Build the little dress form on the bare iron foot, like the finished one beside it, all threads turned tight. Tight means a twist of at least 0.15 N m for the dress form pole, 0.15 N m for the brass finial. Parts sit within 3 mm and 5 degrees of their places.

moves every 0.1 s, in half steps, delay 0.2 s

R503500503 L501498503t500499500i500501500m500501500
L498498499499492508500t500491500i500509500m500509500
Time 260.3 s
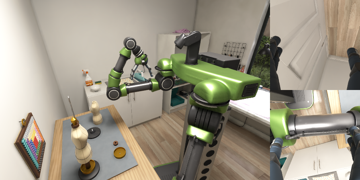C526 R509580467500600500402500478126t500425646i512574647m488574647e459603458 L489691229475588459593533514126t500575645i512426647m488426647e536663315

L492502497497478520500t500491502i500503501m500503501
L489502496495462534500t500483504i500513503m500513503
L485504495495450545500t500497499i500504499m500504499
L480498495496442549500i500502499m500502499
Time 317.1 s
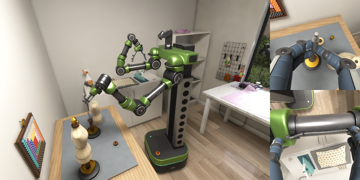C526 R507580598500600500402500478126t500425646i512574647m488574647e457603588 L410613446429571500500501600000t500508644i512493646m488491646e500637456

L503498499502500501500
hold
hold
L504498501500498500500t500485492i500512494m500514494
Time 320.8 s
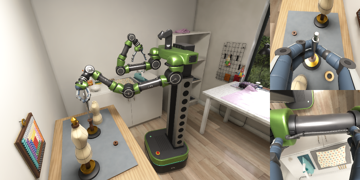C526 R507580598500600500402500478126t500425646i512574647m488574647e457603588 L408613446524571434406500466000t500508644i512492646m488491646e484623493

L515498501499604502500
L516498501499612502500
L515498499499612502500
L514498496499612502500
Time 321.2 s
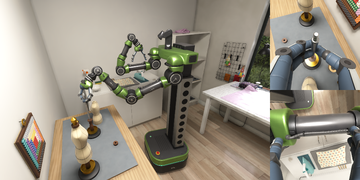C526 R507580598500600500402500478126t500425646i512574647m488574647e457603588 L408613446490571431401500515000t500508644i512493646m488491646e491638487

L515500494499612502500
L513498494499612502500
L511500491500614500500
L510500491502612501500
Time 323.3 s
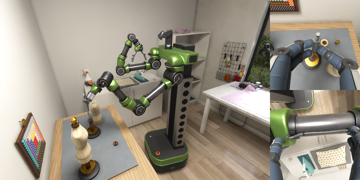C526 R507580598500600500402500478126t500425646i512574647m488574647e457603588 L409613446437571469455500590008t500513644i512489646m488487647e498644469

L493496508497386501500t500502501
L492496506497382501500i500498501m500499500
L492496506497380501500t500502501
L490496503497382501500t500502501
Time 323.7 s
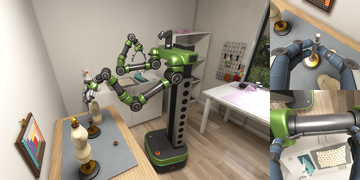C526 R507580598500600500402500478126t500425646i512574647m488574647e457603588 L409613446469572437410500544011t500514644i512486646m488486647e492641485

L491496501496390501500i500499500
L494496500496410501500
L498496499497432501500
L501496498497460501500
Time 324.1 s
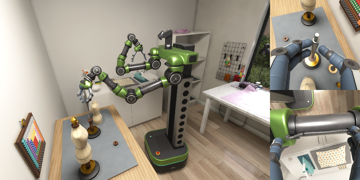C526 R507580598500600500402500478126t500425646i512574647m488574647e457603588 L408613446510572431401500486013t500516645i512486647m488485647e486629492

L503496499500480500500
hold
hold
hold
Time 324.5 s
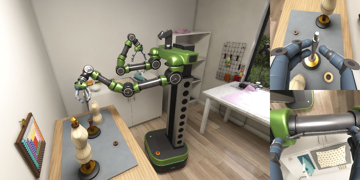C526 R507580598500600500402500478126t500425646i512574647m488574647e457603588 L408613446530571436410500457014t500516646i512485647m488485647e482617493

hold
L503500499500502500500t500495500i500505500m500505500
L503500499500504500500
L503498499500506500500t500495500i500505500m500505500
Lt500495500i500505500m500506500
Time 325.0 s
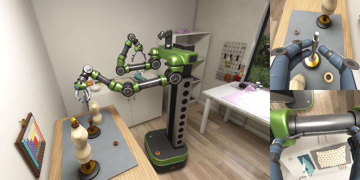C526 R507580598500600500402500478126t500425646i512574647m488574647e457603588 L408613446530571436410500457008t500513646i512488647m488488647e482616493

L503498499500506500500t500495500i500505500m500501500
Lt500494498i500505498m500505498
L503500499500506500500t500483490i500514493m500515492
L504500499500508500500t500473482i500523487m500525487
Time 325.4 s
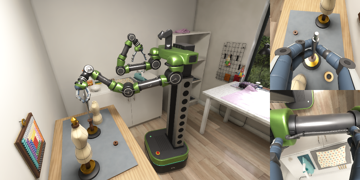C526 R507580598500600500402500478126t500425646i512574647m488574647e457603588 L408613446528571435408500460003t500510646i512490648m488489648e482618493

L506498500500520500500t500470479i500525485m500527485
L508498503499538502500
L509498503499564502500t500472481
L512498502499588502500t500476486i500520490m500523489
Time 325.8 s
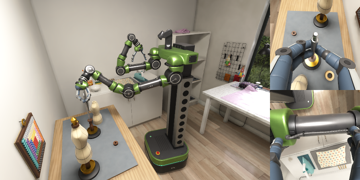C526 R507580598500600500402500478126t500425646i512574647m488574647e457603588 L408613446524571434406501466000t500507644i512492646m488490646e483620493

L515498501499604502500t500479488i500518491m500521490
L515498499497612501500t500476485i500520489m500523488
L516498497497614501500t500473482i500522487m500526486
L514498496497612501500t500471481i500523487m500527486
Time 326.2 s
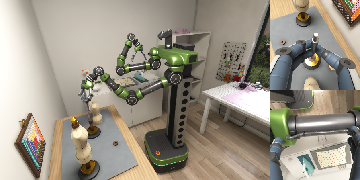C526 R507580598500600500402500478126t500425646i512574647m488574647e457603588 L408613446489571431401500515000t500508644i512493646m488491646e489635490

L513498494500612500500
L513498492500612500500
L512498489502614501500
L510500489502612501500
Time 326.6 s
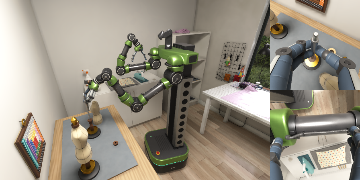C526 R507580598500600500402500478126t500425646i512574647m488574647e457603588 L409613447450571450430501572000t500508644i512493646m488491646e496644477

L508498488502602501500
L508498490502584501500
L504498493502554501500
L504498495502528501500
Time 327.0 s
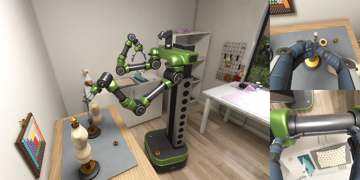C526 R507580598500600500402500478126t500425646i512574647m488574647e457603588 L410613446430571488485501599000t500508644i512493646m488491646e500641461

L503498497502510501500
hold
hold
hold
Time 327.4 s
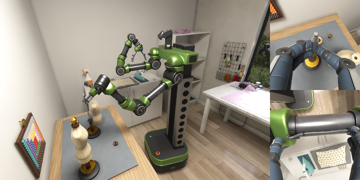C526 R507580598500600500402500478126t500425646i512574647m488574647e457603588 L410613446429571501502500600000t500508644i512493646m488491646e500637456

L503498499502498501500t500485492i500512494m500514494
L502498501500492500500t500499500i500501500m500501500
L501498503500472500500t500501500i500499500m500499500
L502498507500446500500t500502500i500497500m500497500
L499498508500418500500t500502499i500496499m500496500
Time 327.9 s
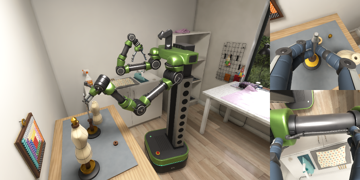C526 R507580598500600500402500478126t500425646i512574647m488574647e457603588 L410613446429571501501500600000t500509645i512493646m488491646e500637456

L497498509499398502500t500502499m500496500
L494498511499388502500i500497500
L496496511499386502500m500499500
L494496511499386502500i500498500
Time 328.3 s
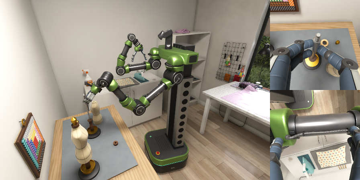C526 R507580598500600500402500478126t500425646i512574647m488574647e457603588 L410613446435571474463500593008t500513645i512489646m488487646e499642465

L495496509499386502500t500501500i500498500
L492498506497382501500t500502501m500499500
L490496503497378501500
L490496503496382499500t500502501
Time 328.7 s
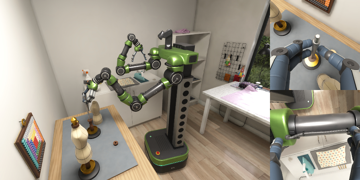C526 R507580598500600500402500478126t500425646i512574647m488574647e457603588 L409613446464572440414500551010t500513644i512487646m488486646e494642481

L493494502496390501500i500499501
L496496501496410501500
L496496499497432501500
L501496498497460501500
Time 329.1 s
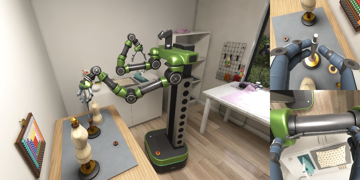C526 R507580598500600500402500478126t500425646i512574647m488574647e457603588 L408613446510572431401501486013t500515645i512486646m488485646e486629492

hold
L504498499500494500500
hold
hold
